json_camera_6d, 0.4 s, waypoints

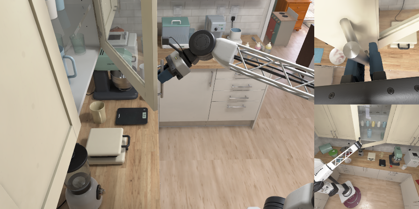R 14 -103 921, -80 55 26, -20 -64 75, 12. Camera 1206, -1 -76 -65
{"arm": {"position": [0.014, -0.103, 0.921], "rotation": [-0.573, -0.542, -0.614, -0.198, -0.636, 0.746], "gripper": 0.012}}

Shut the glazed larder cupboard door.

{"arm": {"position": [-0.078, -0.072, 0.884], "rotation": [-0.578, -0.610, -0.542, -0.026, -0.650, 0.759], "gripper": 0.008}}
